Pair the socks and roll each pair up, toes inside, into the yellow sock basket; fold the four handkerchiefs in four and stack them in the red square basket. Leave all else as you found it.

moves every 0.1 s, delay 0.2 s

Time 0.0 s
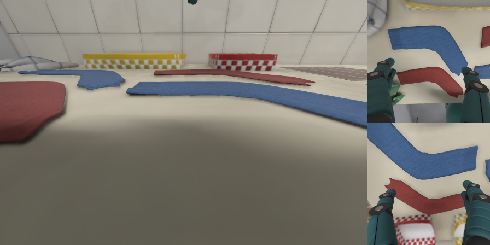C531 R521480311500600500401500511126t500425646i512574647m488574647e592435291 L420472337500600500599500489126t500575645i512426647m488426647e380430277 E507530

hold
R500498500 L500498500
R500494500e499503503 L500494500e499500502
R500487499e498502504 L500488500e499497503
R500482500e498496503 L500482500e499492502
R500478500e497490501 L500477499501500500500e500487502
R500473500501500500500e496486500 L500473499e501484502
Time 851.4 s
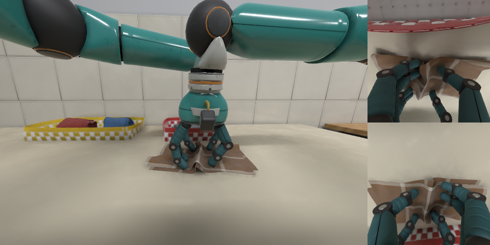C512 R507532310497599515400497502039t500473644i512530645m488528645e583474305 L510533331497599485600503498033t500525645i512475646m488475646e447472304 E497512

R504503500 L500503500
R504503500t500499502m500499501 L500503500500500500500
R504503501t500500501
R504503501500500500500i500499502 L500504500t500502500
R504503500t500498501i500500502
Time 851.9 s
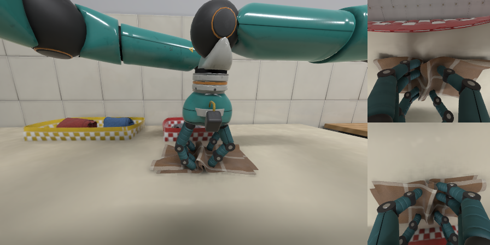C512 R509532310497599515400497502025t500479644i512522644m488522646e585474305 L510533331497599486600503498033t500525646i512476647m488475646e447472304 E497512

R504503500
hold
Rt500498501 Lt500502501
Ri500500501
Rt500499501 Lt500498500i500502500m500503500
R502504500t500503500i500497500m500497500 L501503500t500496499i500503499
R503504500t500507498i500494499m500494499 L502503500t500491497i500507498m500507498
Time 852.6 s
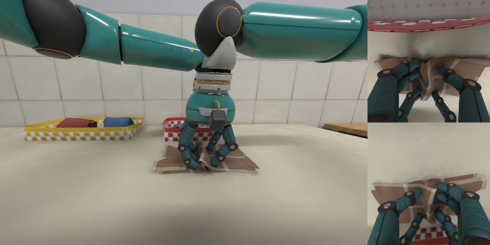C512 R510532310497599515400496502027t500478645i512522646m488522646e587474304 L510533331497599486600503498033t500526645i512476647m488475646e447472304 E497512

R504503500t500510497i500490498m500491498 L503503500t500487496i500511497m500509497
R504503500t500510497m500492498 L504503500500500501500m500508498
R504503500t500507498i500493499m500493498 L504502500t500493498i500507499m500506499
R504502500t500505499i500495500m500495499 L504502500t500495499i500505500m500505499
R504502500t500504499i500496500m500495499 L504502500i500504500m500504499
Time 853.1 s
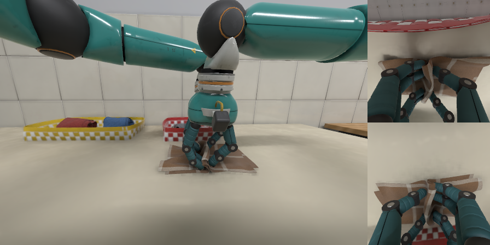C512 R511533310497599515400497502008t500488642i512513644m488513644e587474304 L511534331496599486600504498010t500513642i512486643m488485644e449472304 E497512

R503503500t500504499i500496500 L504502499t500496500i500504500m500504500
R504503500t500504499i500496500m500496500 L504502499m500504500
R504503500 L504503500t500497500i500503501
R503503500t500505499m500496499 L503503500t500496499i500503500m500504499
R503503500500500500500i500496500m500495499 L502503500t500496499i500503500m500504499
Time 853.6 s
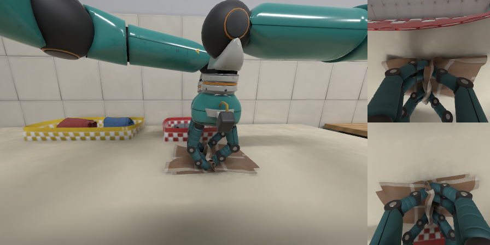C512 R513533310497599515400497502001t500491642i512509643m488509644e589474303 L513534331496599486600504499001t500509642i512491643m488490644e451472304 E497512

Rt500506498 Lt500495499i500503500m500505499
Ri500495499 L501503500
R501504500t500507497m500494498 Li500504500
Ri500495499 Lt500495498i500505500m500506498
hold
Lt500494498
Li500505499
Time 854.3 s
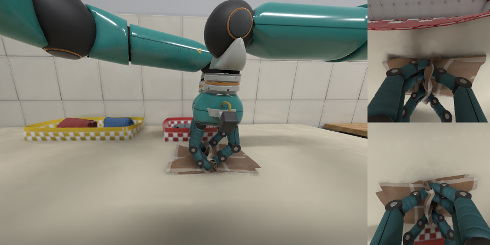C512 R513533310496599515400496502000t500491643i512508644m488509645e590474303 L514534331496599486600504499000t500508643i512492644m488491645e451472304 E497512

Rt500506498i500496500m500495498 Lt500495498i500504499m500505498
Rt500501500i500500501m500500499 Lt500501500i500499501m500501500
Rt500492502i500507502m500507501 Lt500509502i500492502m500494501
Rt500490503i500510503m500509502 Lt500511503i500490503m500491502
R501503500t500486502i500514503m500512501 Lt500514502i500485503m500489501
Rt500486503i500515504m500508501 Lt500514503i500485503
Rt500484502i500517503m500507500 L500503500t500517502i500482503m500493500
R501503500t500486501i500516502 Lt500515502i500484502
Rt500485501i500517502m500506500 Lt500516502i500483502m500494501
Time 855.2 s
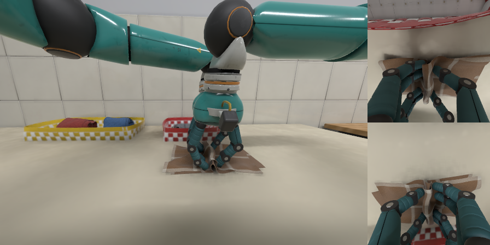C512 R513532310497599515400496502020t500481644i512516645m488520646e590473303 L514534331496599486600504498018t500518644i512484645m488481646e451472304 E497512

Ri500514501 L500503501t500513501i500487501m500496500
Lt500511501m500497500
R501503501t500503499i500499500m500496499 Lt500505500i500496500m500502499
Rt500514497i500487498m500489497 L500503500t500490498i500509499m500508498
Rt500525493i500478496m500481495 Lt500478495i500519497m500516496
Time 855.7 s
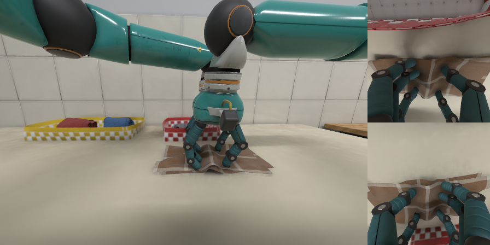C512 R514532310497599515400496502046t500467645i512533646m488526647e590473303 L514533331496599486600504498047t500533645i512466647m488474647e452472304 E497512

R500502500t500528490i500475493m500480493 L499502500t500468490i500526494m500521493
Rt500517494i500484496m500486496 Lt500477492
Rt500504501i500494500m500495500 Lt500489497i500511498m500510498
Rt500495505i500502503m500500503 Lt500501503i500502501m500502502
Rt500490506i500506504m500504504 Lt500507505i500496503m500498503
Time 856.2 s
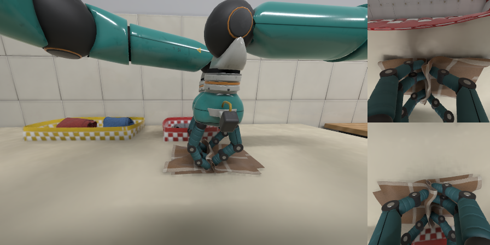C512 R514533310497599515400497502000t500492638i512510641m488508641e590473303 L514534331496599486600504498000t500507638i512487642m488492641e451472304 E497512

Rt500493504i500504503m500503503 Lt500508505i500495503m500497503
Lm500498502
hold
Ri500501501m500499500 Li500498501
Lt500500501
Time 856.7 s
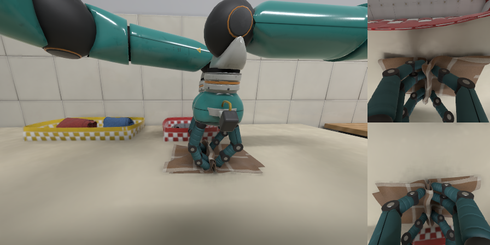C512 R514532310497599515400497502010t500484644i512513645m488511646e590473303 L514534331496599486600504498010t500514644i512486645m488490645e451472304 E497512

Li500499501
Ri500502501 Li500498501
Rm500501500 Lt500501500
Rt500499501 Lm500500501
Ri500503502
Rt500498501m500501501
Rt500497501i500505502m500504501 Lt500503501i500497501m500496500
Rt500496501i500507502m500507501 Lt500506501i500495501m500492500
Rt500495500i500508501m500508500 Lt500507501m500490500
Ri500508501 Li500495501
Rt500496500i500507501m500504500 Lt500506501i500495501
Rt500494501i500509501m500504500 Lt500507501i500493501m500496500
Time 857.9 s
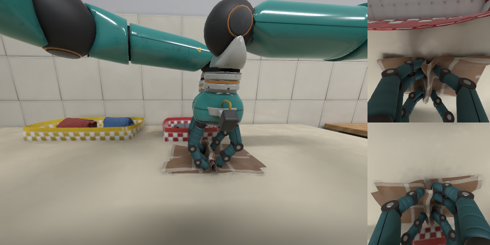C512 R513532310497599515400497502017t500481645i512515646m488516647e590473303 L514534331496599486600504498018t500518645i512483646m488484646e451472304 E497512

Ri500509502 L500503500t500508501i500493501
R501503500t500495501i500508502 Li500494501
Ri500506502 Lt500506501i500495501
Rt500495501i500508501m500503500 Lt500507501i500494501m500497500
R500503500t500495501 Lt500507501i500494501
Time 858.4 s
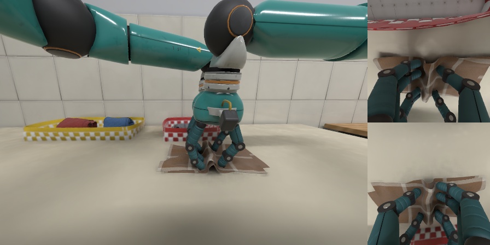C512 R514532310497599515400496502029t500476645i512523646m488522647e590473303 L514534331496599486600504498031t500524645i512476646m488478646e451472304 E497512

Rt500493500i500510501m500505500 L500502500t500509501i500492501m500495500
Rt500493500 Lt500508501i500493501
R501502500t500491500i500508501m500504500 L501503500t500509501i500492501m500495500
Ri500507501m500503500 Li500493500
R500503500 Li500495500
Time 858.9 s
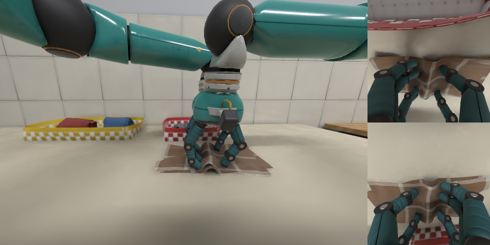C512 R514532310497599515400496502042t500470645i512530646m488527647e590473303 L514533331496599486600504499043t500531645i512469647m488473646e451472304 E497512

Rt500502500i500499500m500497500 L500503500t500505500m500501500
Rt500512498i500491499m500491498 L500502500t500495499i500506499m500505499
Rt500522494i500483496m500484495 Lt500486497i500513498m500511498
Rt500525492i500480495m500482494 L500503500t500477494i500519496m500516496
Rt500515496i500486497m500488497 Lt500479494i500517496m500515496
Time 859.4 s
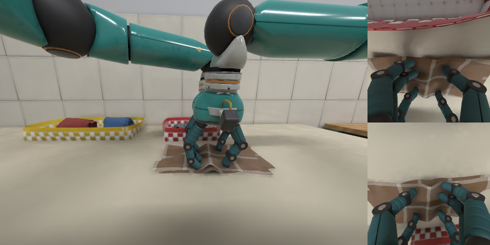C512 R513532310497599515400496502038t500471645i512529646m488523646e590473303 L514533331496599486600504498046t500533645i512467646m488473646e451472304 E497512

Rt500503501i500495500m500496501 Lt500489498i500510499m500509499
Rt500496504i500501502m500501503 Lt500500502i500502501m500502501
Rt500494504i500502503m500502503 Lt500508505i500496503m500496503
Ri500503502 Lt500507504i500497503m500497503
Rt500497502i500503502m500501501 Lt500504502i500498502m500498502
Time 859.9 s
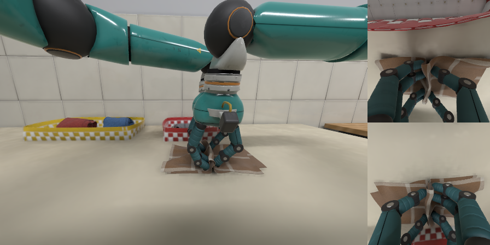C512 R514533310497599515400497502009t500487642i512514643m488511644e590474303 L514534331496599486600504498011t500513642i512484644m488487644e452472304 E497512

Rt500497502m500501501 Lt500501501
Lm500501500
Lt500501501
hold
Ri500502501 Lt500502501
Li500499501
Rt500497501
hold
R501501501i500502501
R501499501i500503501m500502501 L500500500t500502501i500498501m500498500
R500498500t500496501i500504501m500506501 L500498500t500504501i500497501m500496500
R500496500t500496501i500504501m500507501 L500496500t500504501i500496501m500494501
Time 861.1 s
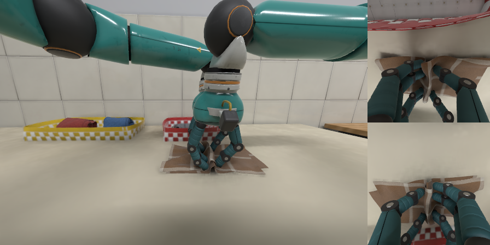C512 R514532310497599515400497502015t500483644i512516645m488513646e590473303 L514534331496599486600504498016t500517644i512483646m488485646e452472304 E497512

R500495500t500495500i500505500m500508500 L500495500t500506500i500495500m500493500
R501496500t500495500i500505500m500507500 L501496500500500499500t500505500i500495500m500494500
R501498500500500499500i500504500 L501498500t500504500i500496500m500495500
R501499500500500498500t500495500i500505500m500505500 L501499500500500498500t500505500i500495500m500495500
R501499500500500498500t500495500i500505500m500505500 L502499500t500505500i500495500m500495500
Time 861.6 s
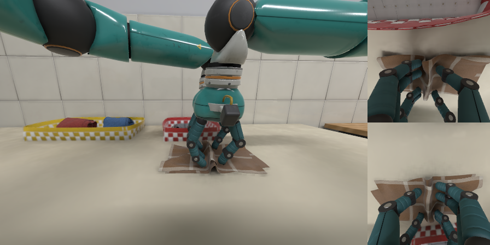C512 R514530310497599515400497502028t500477645i512522646m488522647e590472303 L514532331496599486600503498029t500523645i512478646m488478646e451471304 E497512

R501498500500500498500t500494500i500506500m500506500 L502499500500500498500t500505500i500494500m500494500
R501498500500500498500i500505500 Lt500504500
R501499500499500498500t500495500i500506500m500506500 L501499500499500498500t500505500i500495500m500495500
R501500500499500498500t500496500i500505500 L502499499499500498500t500505500i500496500m500496500
R502500500500500498500t500495500i500505500m500505500 L503500500500500498500t500505500i500495500m500495500
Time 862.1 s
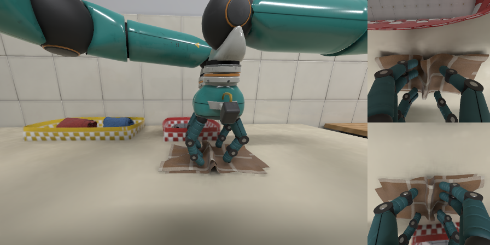C512 R514529310500599515400500502042t500469645i512529646m488529647e589471303 L515531331499599486600501498042t500530645i512471647m488471646e450471304 E497512

R502500500t500495500i500504500m500504500 L503500500500500498500t500504500i500495500m500495500
R502501500500500498500i500504500m500504500 L502501500500500498500t500504500
R503502500500500498500t500496500i500505500m500505500 L502501500500500498500t500504500i500495500m500495500
R502501500500500498500t500497500 L502501500500500498500t500504500
R502501500500500498500t500496500i500504500m500504500 L502501500500500498500t500504500i500496500m500496500
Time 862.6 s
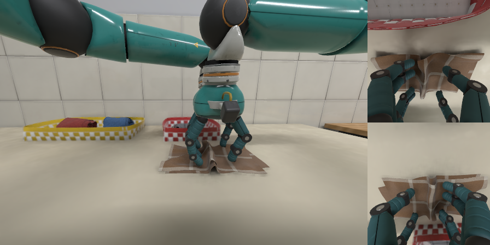C512 R516529310504599514400503502055t500463645i512535646m488535647e588471304 L516531331503599485600497498055t500536645i512465647m488465646e450472304 E497512

R502501500500500498500m500503500 L502501500500500498500t500503500i500497500m500497500
R502501500500500498500 L502501500
R501501500 L501501500
R501501499 L501502500
L500501500
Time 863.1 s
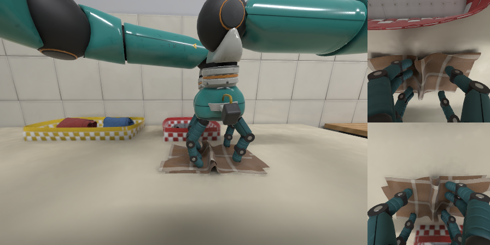C512 R517530310507599514400507502064t500459645i512540646m488540647e587471304 L517531331506599485600494498065t500541645i512460647m488460646e449472304 E497512

R500500500
hold
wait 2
R500502501 L500502500
R500503501 L500503500
R500504501 L500504500
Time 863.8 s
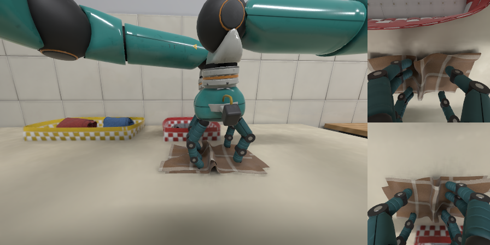C512 R517530310508599514400507502065t500459645i512540646m488541647e587471304 L518532331506599485600494498065t500542645i512460647m488460646e449473304 E497512

R500504501 L500504500
R500500500 L500500500
Ri500502501
R501500500
hold
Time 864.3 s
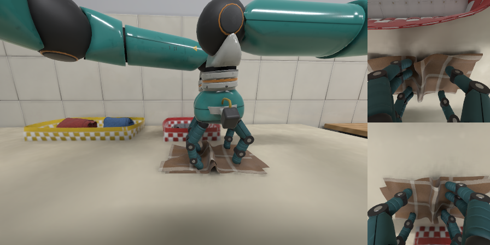C512 R517531310507599514400507502065t500459645i512540646m488541647e587472304 L517533331506599485600494498065t500542645i512459646m488460646e449473304 E497512

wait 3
R500501500 L500501500
R500502500 L500502499
L500503499
R500503500 L500504500
hold
L501503500
Li500499501
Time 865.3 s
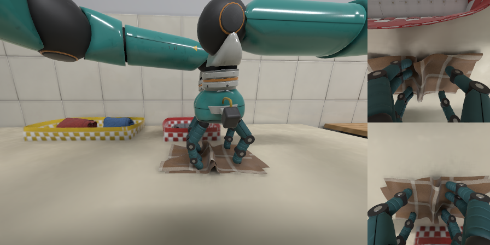C512 R517531310507599514400507502065t500458645i512540646m488541647e587472304 L517533331506599486600494498065t500542645i512459646m488460646e449473304 E497512

L500503500
R499503500i500502501 L498503500
R498503500 L497503500
R496503500 L496503500i500499501
R495503500i500504501 L494503500
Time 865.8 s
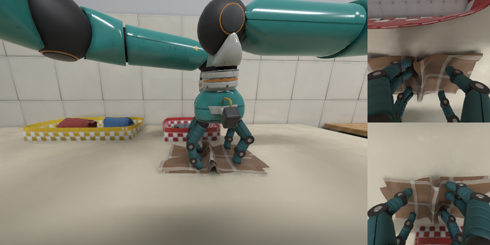C512 R517531310507599514400506502065t500458645i512540646m488541647e587472304 L517533331505599486600494498065t500542645i512460646m488460646e449473304 E497512

R494503501i500505501 L493503501
R494503501i500506501 L493503501i500496501
R493503500 L493504500
R493503500i500507501 L492504500i500495501
R493503501i500508501 L491504501i500494501
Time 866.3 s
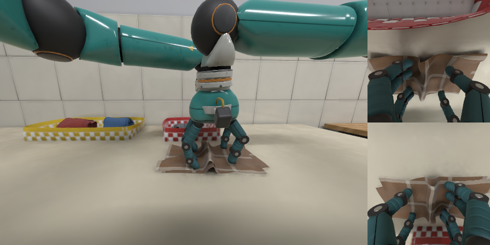C512 R514531310507599514400507502064t500458645i512538646m488541647e585472305 L515533331506599486600494498064t500542645i512462646m488460646e446473304 E497512

R492503501 L491504501i500493501
R492503501i500508501 L492504501499500499500
R493504501 L492504500i500492501
R493503500i500507501 L492504500
R493503500 L492504500i500492501
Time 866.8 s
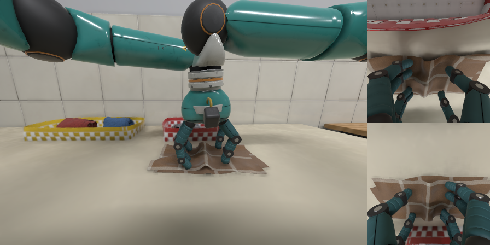C512 R510531310507599514400506502065t500458645i512540646m488541647e581473306 L511533331506599486600494498064t500542645i512461646m488460646e443473304 E497512

R494504501i500507501 L493504501
R494503501 L493504501
R495503501 L494504500
R496503501 L495504500i500494501
R497504500i500505500 L496504500
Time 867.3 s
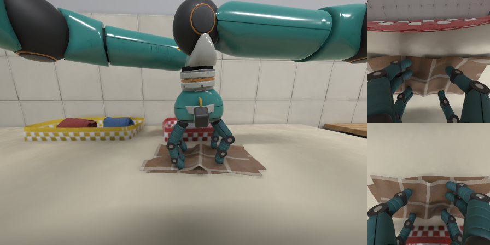C512 R507531311506599514400506502066t500458645i512542647m488541647e578473307 L508533331506599486600494498066t500542645i512459646m488460646e439473305 E497512

R499504500
hold
Li500495501
R500500501500500500500i500504501
R501497501i500503501
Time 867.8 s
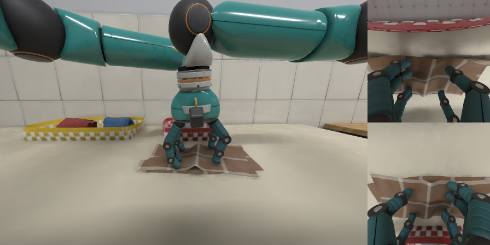C512 R506531311506599514400506502066t500459645i512543646m488541647e576473308 L507533331506599486600494498066t500542645i512458647m488460646e438473304 E497512

R502494500500500499500 Li500496501
R504492500i500497500
R508491500500500499500i500495500
R514493499
R520496498501500500500
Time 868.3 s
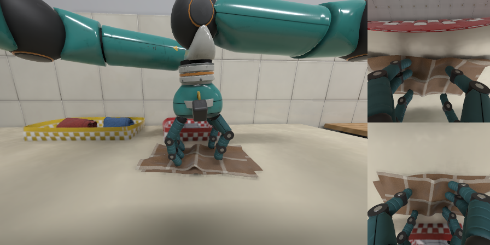C512 R507529310507599514400507502067t500459645i512545647m488541647e577472307 L506533331506599486600494498066t500542645i512458647m488460646e438473304 E497512

R525498497 Li500496501
R528499497501500500500
R529500497502500499500
R530500496
R530500496501500500500 Li500497501
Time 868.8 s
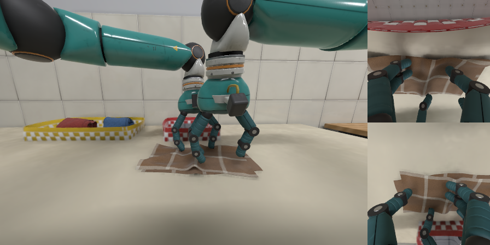C512 R520527309507598516400507502065t500458645i512541647m488541647e588470304 L506533331506599485600494498066t500542645i512458647m488460646e438473304 E497512

R529500497501500500500
R527501497
R524502497501500499500
R519503498
R514504498
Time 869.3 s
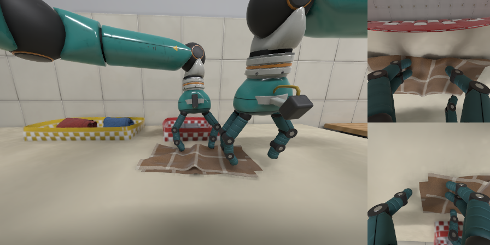C512 R535527307507598518400507502065t500458645i512541647m488541647e604468295 L506533331506599486600494498066t500542645i512459647m488460646e438473304 E497512

R510505499500500500500 Li500497501
R507506499
R506507499
R506506500
R504504500
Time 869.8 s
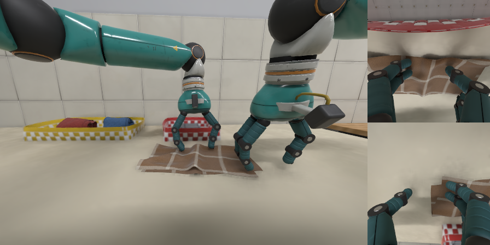C512 R541529306508598519400507502065t500458645i512541647m488541647e611467290 L506533331506599486600494498066t500542645i512459647m488460646e438473304 E497512

hold
Li500498501
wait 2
R500501501
R500503500e500498500
R500504500
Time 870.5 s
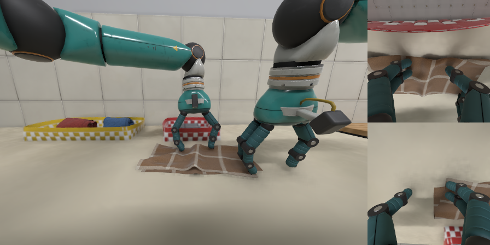C512 R542531306508598519400508502065t500458645i512541647m488541647e612468288 L506533331506599486600494498066t500542645i512459647m488460646e438473304 E497512

R500500500 L500500500500500500500i500498500
Ri500501500
hold
Li500501500
hold
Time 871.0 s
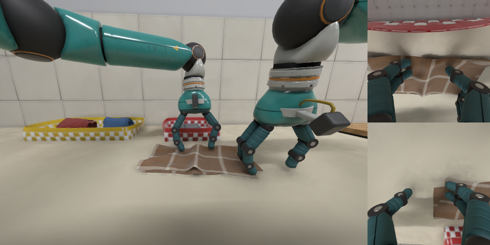C512 R542531305508598519400507502065t500458645i512541647m488541647e612467288 L506533331505599486600495498066t500542645i512458647m488460646e438473304 E497512

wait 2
R500501500
Li500501499
R500502500
R501503501
R503502501
R505502502
R506502502i500499500
R506501502
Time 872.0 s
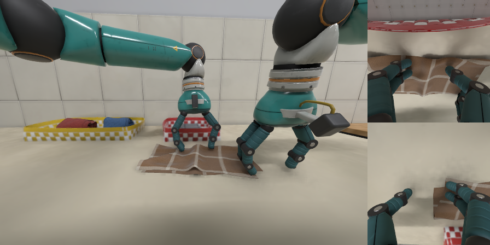C512 R543531306507598519400507502066t500458645i512542646m488541647e612467288 L506533331506599486600494498065t500542645i512459646m488460646e438473304 E497512

R506501502
R505501503i500497500
R504501503
R504501503
R505501503
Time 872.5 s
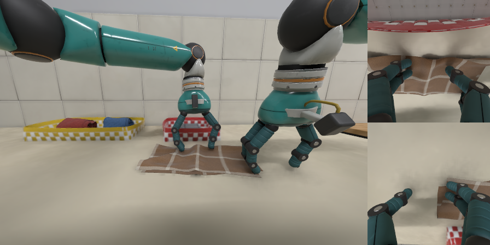C512 R545531307507598519400507502066t500458645i512542646m488541647e615467286 L506533331506599485600494498065t500542645i512459646m488460646e438473304 E497512

R505501503i500498501
R504501504
R504501504i500498501
R504501504
R504501503
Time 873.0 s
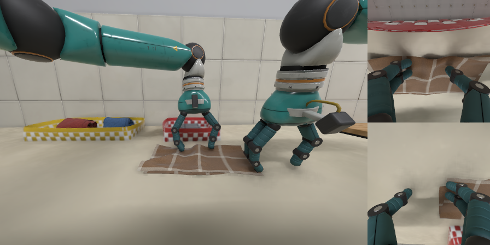C512 R547531308507598519400507502065t500458645i512541646m488541647e616466284 L506533331506599486600494498065t500542645i512459646m488460646e438473304 E497512

hold
hold
hold
L500495500
L499490499
L497488496
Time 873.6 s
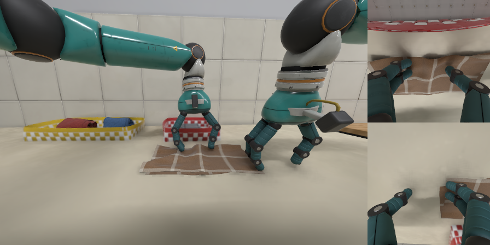C512 R548531309507598519400507502065t500458645i512541647m488541647e617466283 L506533331506599486600494498065t500542645i512459646m488460646e438473304 E497512

Ri500498500 L496490493
L495493489500498501500
L493496485500497502500
L491498481499496502500
L489500479499496502500
